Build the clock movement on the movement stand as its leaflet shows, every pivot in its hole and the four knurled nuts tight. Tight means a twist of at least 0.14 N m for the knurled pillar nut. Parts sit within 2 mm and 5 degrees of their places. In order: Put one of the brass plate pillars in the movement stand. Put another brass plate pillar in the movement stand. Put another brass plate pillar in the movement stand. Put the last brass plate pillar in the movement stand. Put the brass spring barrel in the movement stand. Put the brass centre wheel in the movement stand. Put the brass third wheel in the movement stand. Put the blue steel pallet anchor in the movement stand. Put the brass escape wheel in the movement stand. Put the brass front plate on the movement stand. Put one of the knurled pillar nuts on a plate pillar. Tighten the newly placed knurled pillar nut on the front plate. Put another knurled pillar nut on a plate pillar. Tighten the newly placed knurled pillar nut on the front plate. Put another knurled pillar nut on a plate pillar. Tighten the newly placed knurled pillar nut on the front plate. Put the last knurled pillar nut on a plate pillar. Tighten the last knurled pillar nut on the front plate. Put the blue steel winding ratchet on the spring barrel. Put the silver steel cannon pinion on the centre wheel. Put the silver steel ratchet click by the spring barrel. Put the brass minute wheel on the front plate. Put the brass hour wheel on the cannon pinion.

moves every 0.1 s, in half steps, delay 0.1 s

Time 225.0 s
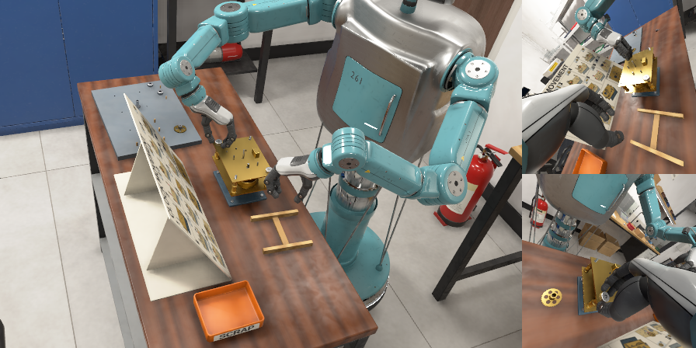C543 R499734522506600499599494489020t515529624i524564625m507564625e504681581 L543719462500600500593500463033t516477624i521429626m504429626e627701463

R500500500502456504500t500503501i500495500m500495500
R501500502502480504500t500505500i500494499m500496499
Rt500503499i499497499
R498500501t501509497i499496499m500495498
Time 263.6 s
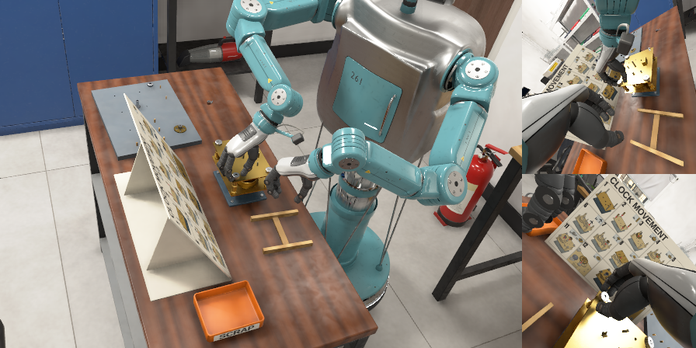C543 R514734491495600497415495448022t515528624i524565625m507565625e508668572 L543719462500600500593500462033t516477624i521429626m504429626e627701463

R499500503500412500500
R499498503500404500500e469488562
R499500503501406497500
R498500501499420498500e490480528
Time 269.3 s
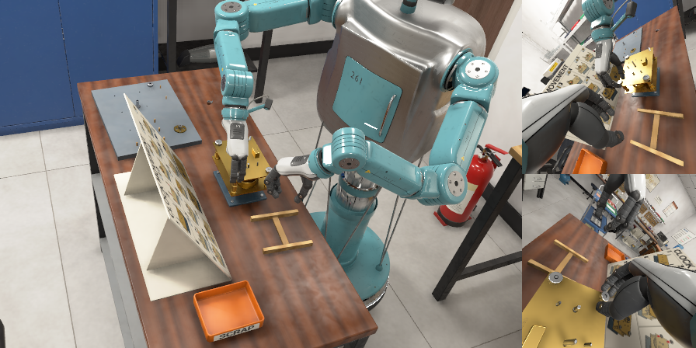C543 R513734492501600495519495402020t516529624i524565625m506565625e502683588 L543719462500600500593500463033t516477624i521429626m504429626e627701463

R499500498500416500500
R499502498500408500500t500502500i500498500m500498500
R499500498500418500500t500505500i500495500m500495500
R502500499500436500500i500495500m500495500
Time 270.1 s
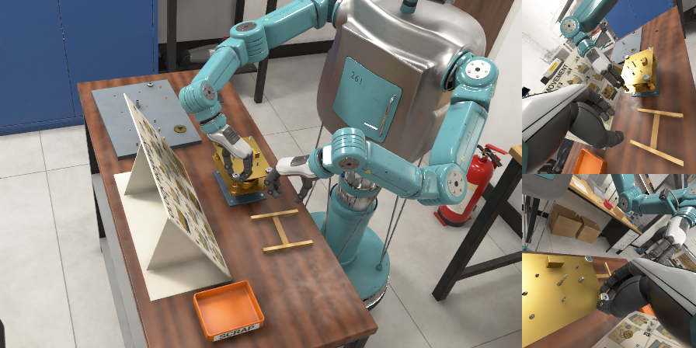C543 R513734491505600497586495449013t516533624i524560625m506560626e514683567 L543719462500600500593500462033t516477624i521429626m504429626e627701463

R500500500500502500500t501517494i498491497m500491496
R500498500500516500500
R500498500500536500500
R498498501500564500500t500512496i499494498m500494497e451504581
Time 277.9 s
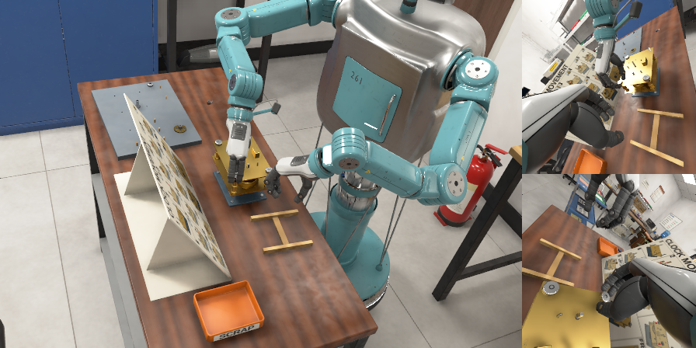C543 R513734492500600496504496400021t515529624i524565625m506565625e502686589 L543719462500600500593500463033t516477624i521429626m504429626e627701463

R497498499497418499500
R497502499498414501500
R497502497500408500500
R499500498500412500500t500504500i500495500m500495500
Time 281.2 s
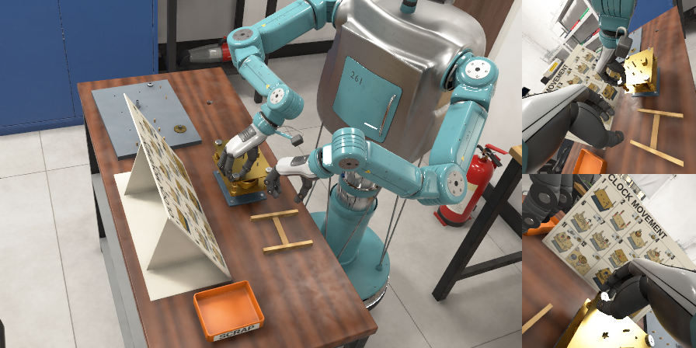C543 R513734491495600498410495457018t516530624i524565626m506563625e512691572 L543719462500600500593500462033t516477624i521429626m504429626e627701463

Rm500502500
Rt500499500
R500500500500488500500
R500500500500468500500
R499500503500442500500m501501500
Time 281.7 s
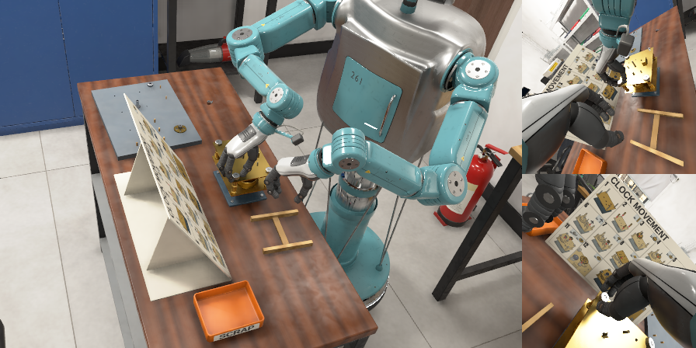C543 R513734491495600497415495448020t515530624i524565626m506564625e511691574 L543719462500600500593500462033t516477624i521429626m504429626e627701463

R499500503500418500500e461488563
R497500503500406500500
R498500501499402498500
R498500501499406498500
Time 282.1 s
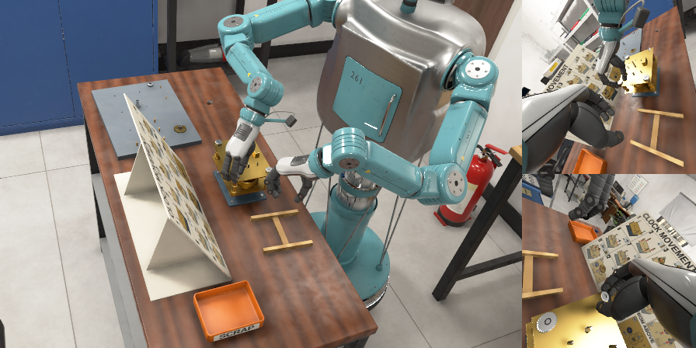C543 R513734492498600496471496404020t516530624i524565626m507565625e503689587 L543719462500600500593500462033t516477624i521429626m504429626e627701463

R496500500499412498500t499499500e486478523
R496500500499416498500t499498501
R495500498499418498500
R497500499499418498500
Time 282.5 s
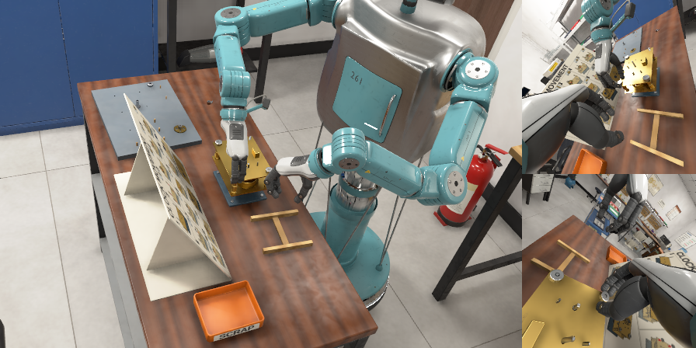C543 R513734492501600496524496403021t515529624i524565626m507565625e502686588 L543719462500600500593500463033t516477624i521429626m504429626e627701463

R497500499500412500500
R497502499498406501500t500502500i500496499m500499500
R501502497498418501500t500506499i500493499m500495500
R501502497500438500500t500506500
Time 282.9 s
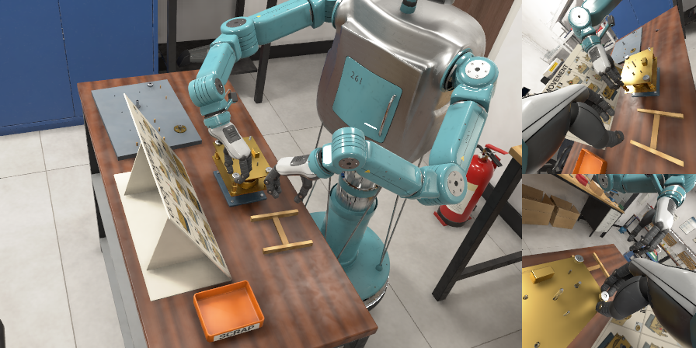C543 R513734491504600497576495436017t516530625i524562625m507563625e510687574 L543719462500600500593500463033t516477624i521429626m504429626e627701463

R500500500500464500500t500505500i499500500m500495500
R498500501501486502500t499500500i499499500m499500500
Rt500507497i499495498m499497498
Rt501513495i499491497m499494497
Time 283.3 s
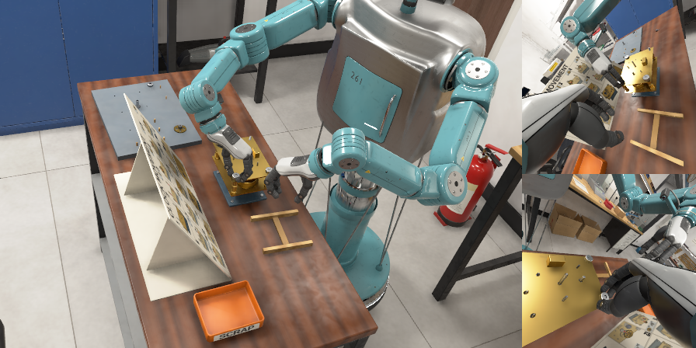C543 R513734491504600498586495449012t516534624i524560625m506561625e514685567 L543719462500600500593500462033t516477624i521429626m504429626e627701463

Rt501514495i499491497m500493497
R499500498500516500500t501514495i499491497m500493497
R500500500500536500500i498491497
R498500501498564501500t501515495m500493497e449512581
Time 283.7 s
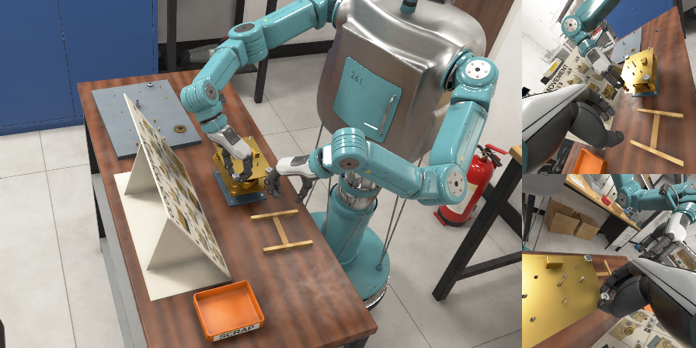C543 R513734491504600498579496439010t516535624i524559625m506560625e511686572 L543719462500600500593500462033t516477624i521429626m504429626e627701463

R498500501498584501500
R501500502497590499500
R500500500499588498500
R500500500499586498500e488504535
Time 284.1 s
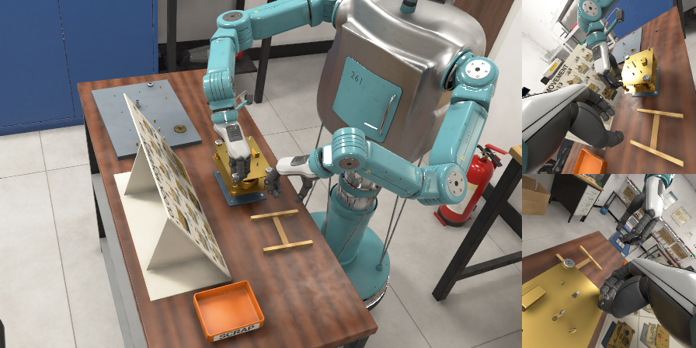C543 R513734491501600496522496402010t515535624i524559625m507561625e502686587 L543719462500600500593500462033t516477624i521429626m504429626e627701463

R500500500500586500500e501530519
R500500500500590500500
R500500500498594501500
R500500500498598501500
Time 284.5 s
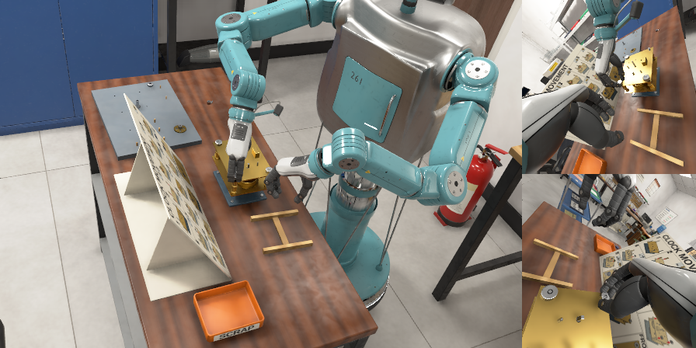C543 R513734491498600496457495410010t515535624i524559625m507561625e504691587 L543719462500600500593500463033t516477624i521429626m504429626e627701463

R499500498500600500500
R499500498500594500500
R500500500501576502500e534498441
R500500500501552502500t502510497i499495498m499495498
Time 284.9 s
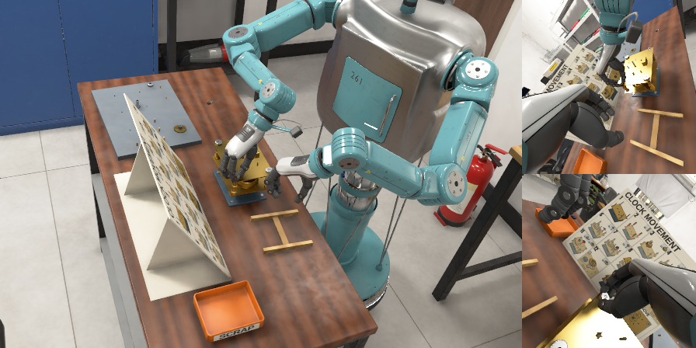C543 R514734491496600498413495451010t515535624i524559625m507561625e511693575 L543719462500600500593500463033t516477624i521429626m504429626e627701463

R498500501501526502500t500502500i500499500m500499500
R498500501500508500500t500499500i500501500m500501500
Rt500499500i500502500m500502500
Rt500499500i500502500m500502500
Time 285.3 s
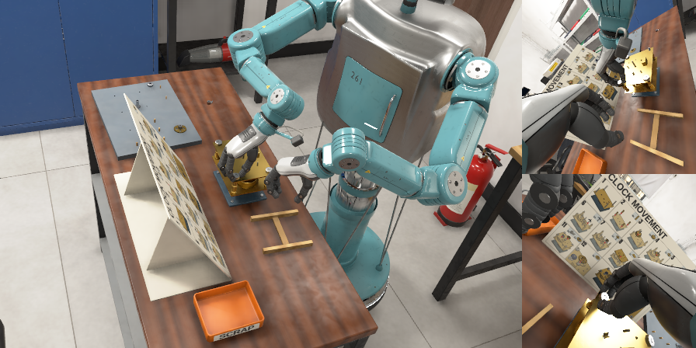C543 R513734491495600498410495458014t515532624i524560625m507562625e513693572 L543719462500600500593500462033t516477624i521429626m504429626e627701463

Rt500499500i500502500m500503500
Rm500501500
Rt500499499
R500500500500494500500t500499499
R500500500500476500500t500499499
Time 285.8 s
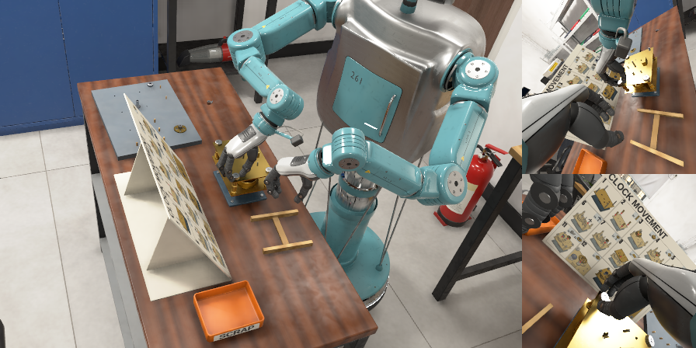C543 R513734491495600498411495454017t515531623i524562625m507564625e513693572 L543719462500600500593500462033t516477624i521429626m504429626e627701463

R500500500500454500500e473490539
R499502503500428500500t500499501i500502500m500501500
R499500503500410500500
R497500503499402498500t500499501
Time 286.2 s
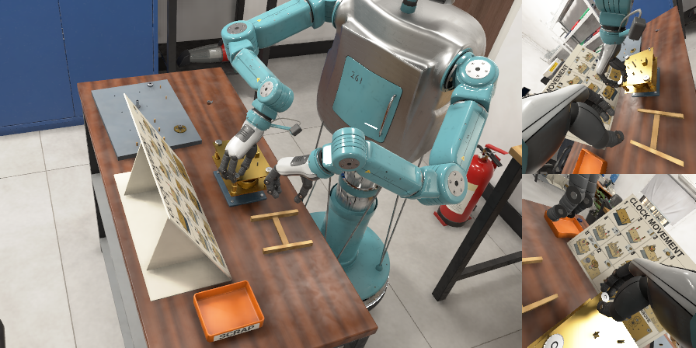C543 R514734491497600496449495414018t515531624i524564625m507564625e506691583 L543719462500600500593500462033t516477624i521429626m504429626e627701463

R496500502499404498500t500498501
R496500502499410498500e482476529
R496500500499414498500
R496502500499416498500t500498500
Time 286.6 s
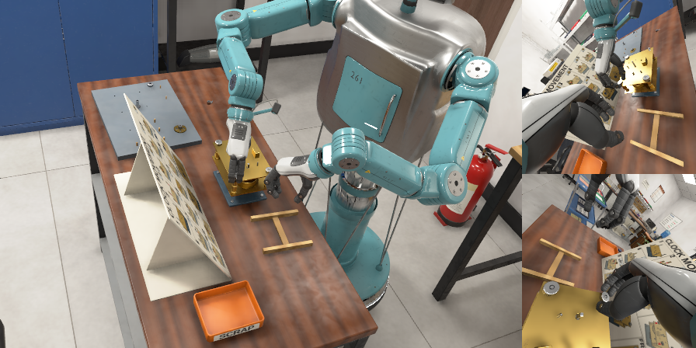C543 R513734492500600496511496401020t515530624i524564625m507565625e502687589 L543719462500600500593500463033t516477624i521429626m504429626e627701463

R497502499497418499500t499498500
R497502499499416498500
R497502497500408500500
R498502496500412500500t499504500i500496500m500496500
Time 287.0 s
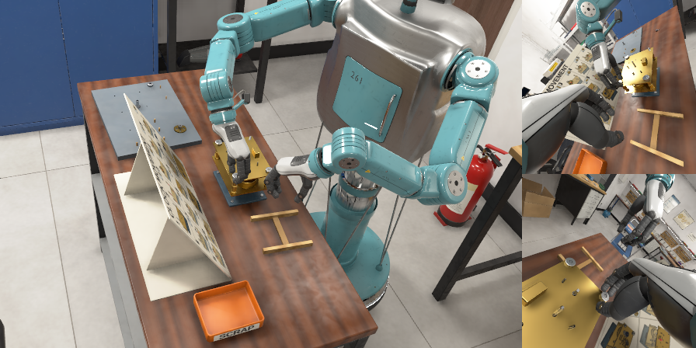C543 R513734491503600497568495427020t515529624i524564625m507564625e506688580 L543719462500600500593500463033t516477624i521429626m504429626e627701463

R501502497500428500500
R502500499500452500500t500504500i500496500m500496500
R500500500500478500500t500504500i500501500m500496500
Rt500502500m500500501
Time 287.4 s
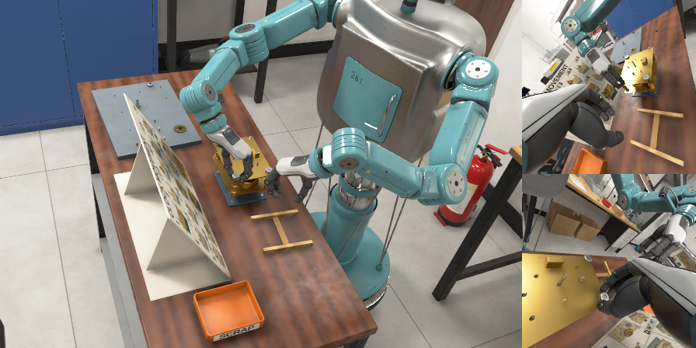C543 R513734491505600497586494449013t515533624i524561625m507560625e515685567 L543719462500600500593500463033t516477624i521429626m504429626e627701463

Rt500505498i499497499m500498499
R500502500501500502500t501510496i499493498m499495497
R500502500501508502500t500506498i499495499m500496498
R500500500500528500500t500507498i499496499m500496498
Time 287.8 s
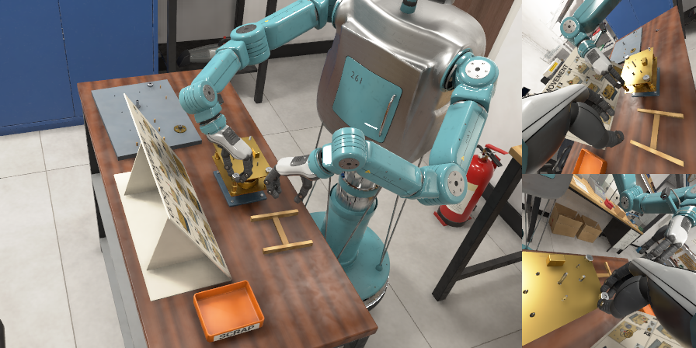C543 R513734491504600497583495445011t515534624i524560625m506559625e514685567 L543719462500600500593500462033t516477624i521429626m504429626e627701463

R499500503500552500500t500509498i499495499e454514573
R499500503500576500500t501511497m499495498
R501500502500590500500t501513496i499493498m499494498
R503500501497590499500t501514495i498492497m499493497
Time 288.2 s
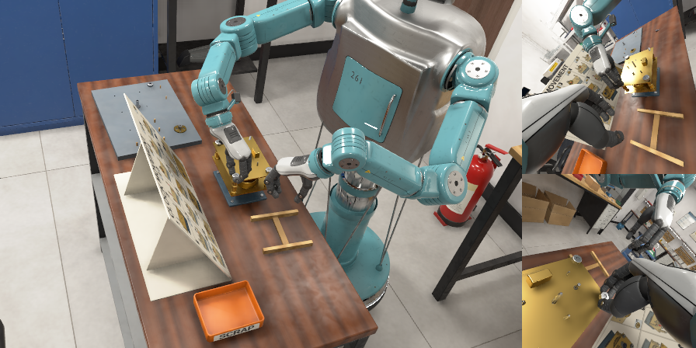C543 R513734491502600497549496413009t515535624i524560625m506559625e505687583 L543719462500600500593500462033t516477624i521429626m504429626e627701463

R503502501497584499500m500493497
R503502501499584498500t502515495i498491497m500492497e496522523
R502500499499588498500
R502500499500594500500
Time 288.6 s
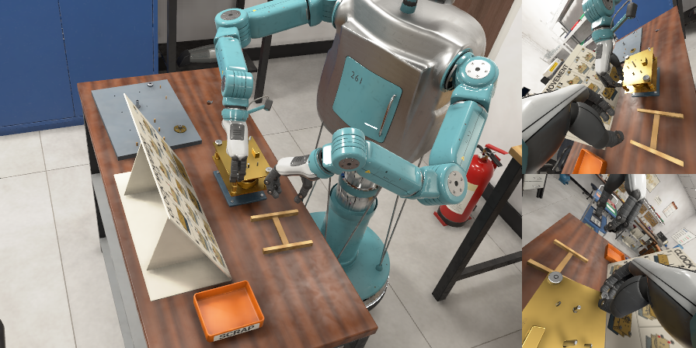C543 R513734492500600495489495401009t515536624i524560625m506559625e503690589 L543719462500600501593500462033t516477624i521429626m504429626e627701463

R502500499500598500500
R501500497500600500500
R501500497500598500500
R501500497501584502500
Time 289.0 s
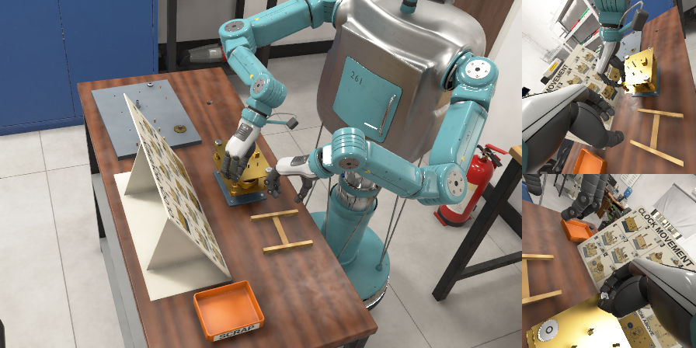C543 R513734491497600496427495432009t515535624i524559625m506558625e508693579 L543719462500600500593500462033t516477624i521429626m504429626e627701463

R500500500501564502500t501514495i499493498m500494497e532498446
R500500500500538500500t501506498i499497499m500497499
Rt500499500i500501500m500501500
R500500500502504499500m500501500
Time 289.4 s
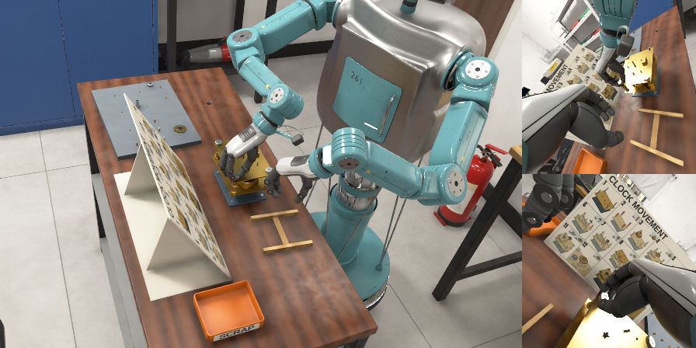C543 R513734491495600497410494457011t515534624i524560625m506559625e513693572 L543719462500600500593500462033t516477624i521429626m504429626e627701463

Rt500499500i500502500m500502500
Rt500498500i500502500m500502500
Rt500497500i500503500m500503500
Rt501497500
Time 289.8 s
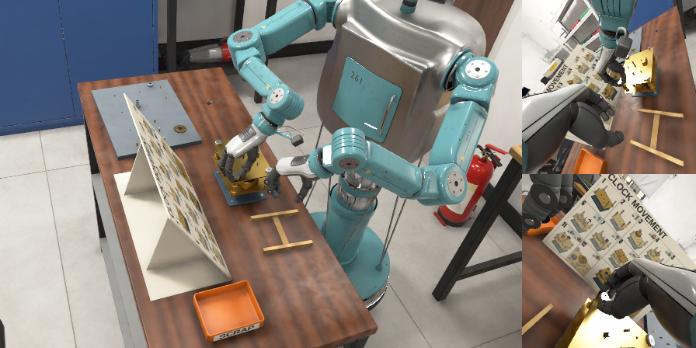C543 R513734491496600498410495458016t514531624i524563625m506562625e513693572 L543719462500600500593500462033t516477624i521429626m504429626e627701463

Rt501499500i500501500
hold
R500500500500498500500
R500500500500484500500
R498500501500464500500m500501500
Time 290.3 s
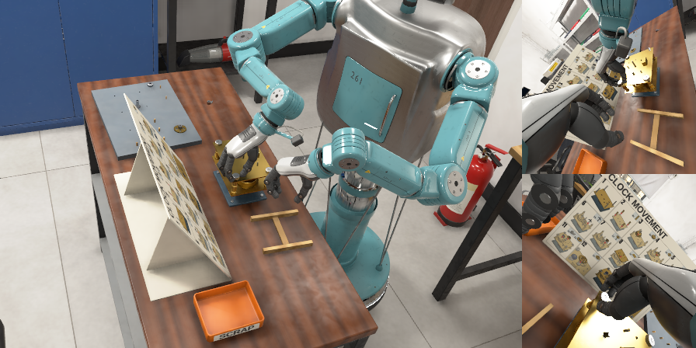C543 R514734491496600497412495453018t515530624i524564625m506563625e512693573 L543719462500600500593500462033t516477624i521429626m504429626e627701463

R497502503500438500500t500499500
R499502503500416500500i500501500m500501500e460488566
R499502503500404500500
R496502502500402500500t499498501
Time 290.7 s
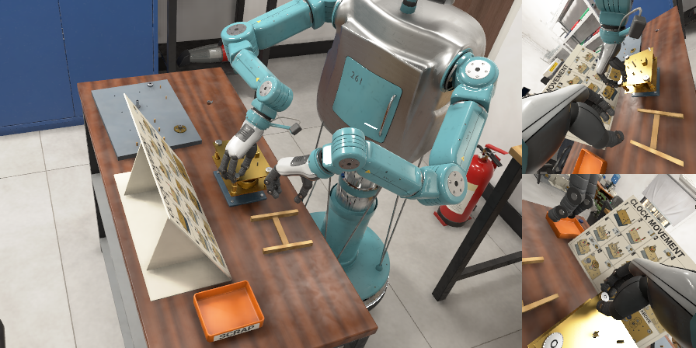C543 R514734491497600496442495419019t516530624i524564625m506564625e505691585 L543719462500600500593500462033t516477624i521429626m504429626e627701463

R496500502499406498500
R496500500499412498500t499497501e486476519
R496502500499416498500
R494502500499418498500t499498500
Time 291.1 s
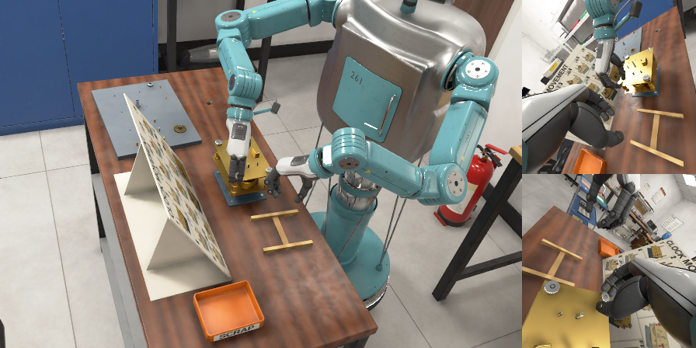C543 R513734491500600496505496400020t516529625i524565625m506564625e502687589 L543719462500600500593500463033t516477624i521429626m504429626e627701463

R496502500499418498500
R497502499500412500500t498498500
R498502496500408500500t499502500i500497500m500498500
R498502496500420500500t499505500i500495500m500495500
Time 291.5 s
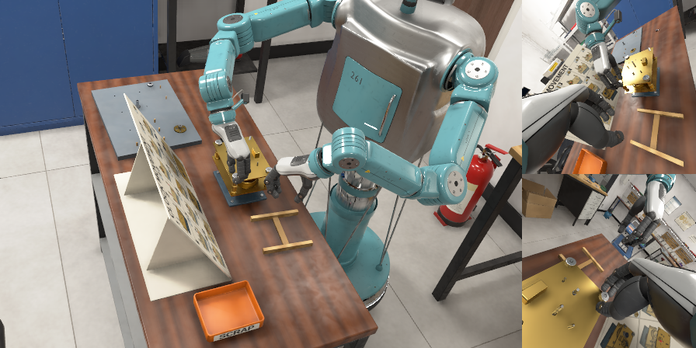C543 R513734492503600497563496422021t515529624i524565625m506564625e508688577 L543719462500600500593500463033t516477624i521429626m504429626e627701463

R501502497500442500500t500505500
R503502501500468500500t500505500m500495500
Rt500503500i499499500m501500500
Rt500507498i499496499m500498499
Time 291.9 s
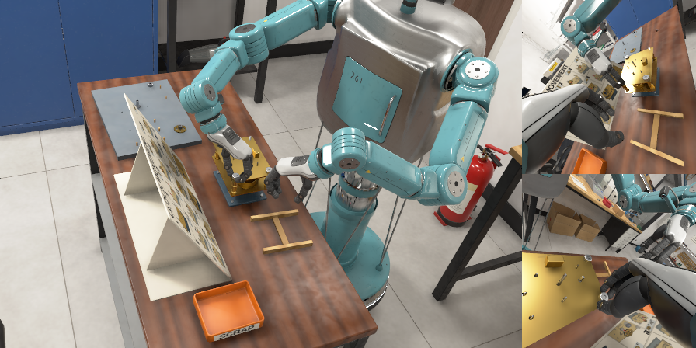C543 R513734491505600497586494449013t515533625i524561626m506560626e514685567 L543719462500600500593500463033t516477624i521429626m504429626e627701463

Rt501513496i499493498m500494497
R500502500500504500500t502517494i498490497m499491496
R500502500500520500500
R500502500500542500500t502517494i498490497m500491496
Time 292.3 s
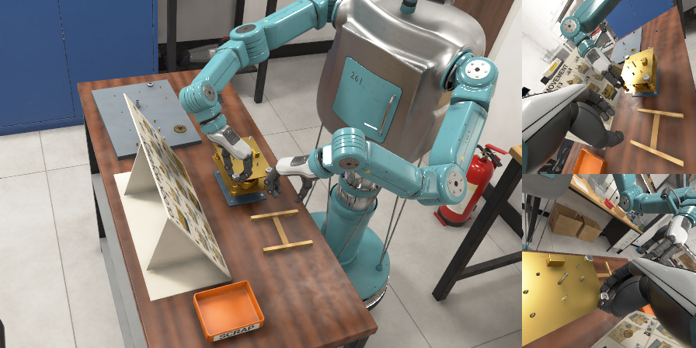C543 R513734491504600497585495447010t515535624i524560625m506559625e513686569 L543719462500600500593500462033t516477624i521429626m504429626e627701463

R499502503500568500500e452514582
R501502502500586500500
R501500502500590500500
R501502502497586499500
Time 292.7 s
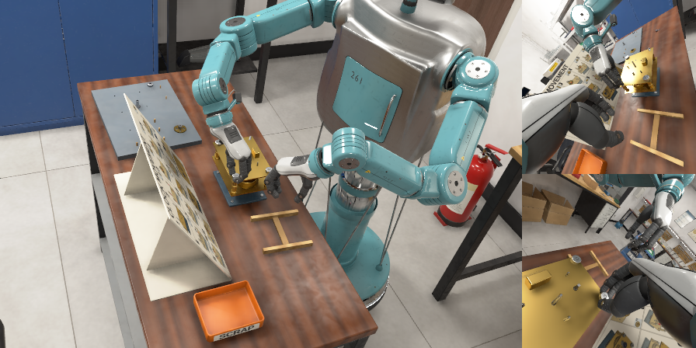C543 R513734491501600496541496409010t515535624i524560626m507559625e504687585 L543719462500600500593500462033t516477624i521429626m504429626e627701463

R503502501497584499500
R503502501499582498500e495502515
R502502499500584500500
R502502499500592500500
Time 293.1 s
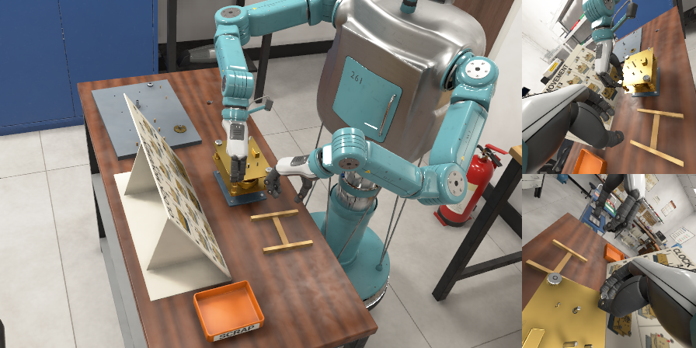C543 R513734491500600495489495401010t514535624i524560626m507559625e502687589 L543719462500600500593500462033t516477624i521429626m504429626e627701463

R502502499500598500500
R502502499500600500500
R501500497501594502500t504517494
R501500497501576502500e535504438
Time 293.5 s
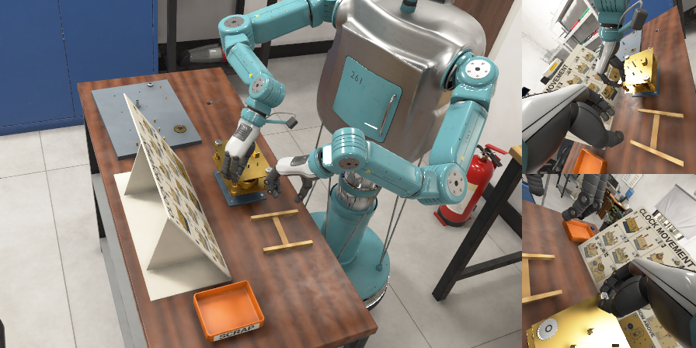C543 R513734491497600497423496437010t515535624i524560626m507559625e508690578 L543719462500600500593500462033t516477624i521429626m504429626e627701463

R502500499501554502500t502511497i499494498m499494498
R500500500501528502500t500503499i500498499m500499499
Rt499499500i500501500m500501500
Rt499499500i500502500m500502500
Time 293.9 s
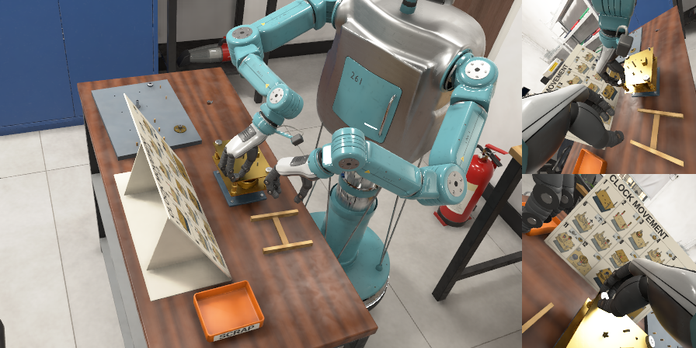C543 R513734491496600498410495457011t515534624i524560626m507560625e512690572 L543719462500600500593500462033t516477624i521429626m504429626e627701463

Rt500498500i499502500m500502500
Rt500498500i500502500m500502500
Rt500496500i500503500m500503500
Rt500496500
Rt500496500
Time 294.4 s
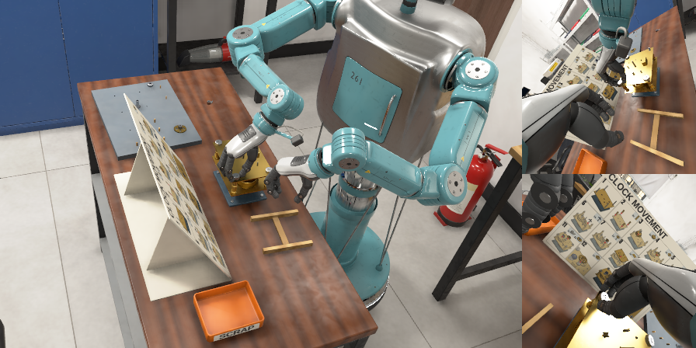C543 R513734491496600498410495457018t515531624i524564626m507563625e512690572 L543719462500600500593500462033t516477624i521429626m504429626e627701463

hold
R500502500500494500500t500497500
R500502500500476500500
R498502501500454500500
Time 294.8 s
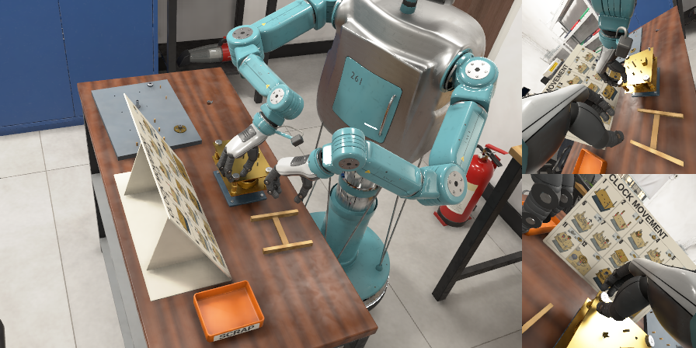C543 R514734491496600498411495454021t515528624i524565626m506564625e511690573 L543719462500600500593500463033t516477624i521429626m504429626e627701463

R499502503500428500500t499499500
R499502503500410500500t499500500e461486568
R497502503499402498500
R496502502499404498500
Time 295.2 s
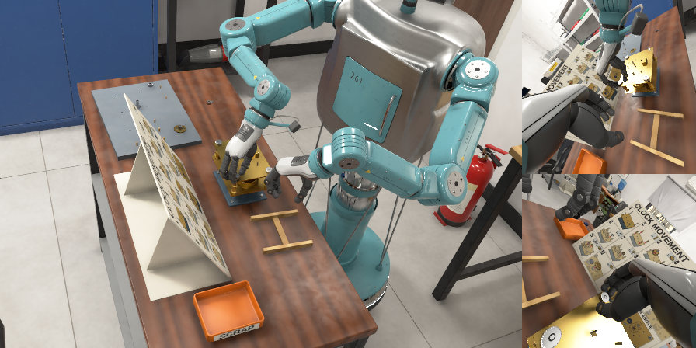C543 R514734491497600496448495414021t515528624i524565626m506564625e504688586 L543719462500600500593500462033t516477624i521429626m504429626e627701463

R496502500499410498500e484478530
R496500500498414501500t498500501
R494500500498418501500
R496500500499420498500
